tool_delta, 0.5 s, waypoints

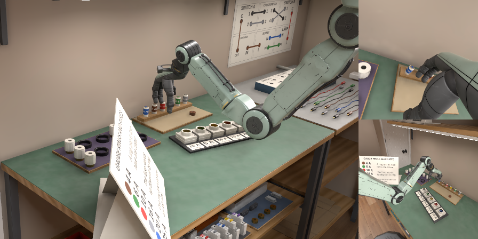R -9 613 1624, 0 100 0, -44 0 90, 82, tips 20 5 148, 30 107 149, 8 105 150, -13 49 80. Base. Camera 723, 3 38 92, 100 -8 0

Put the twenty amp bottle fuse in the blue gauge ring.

R506519496500500502461t500520500i500479500m500478500r500500500 B500500500
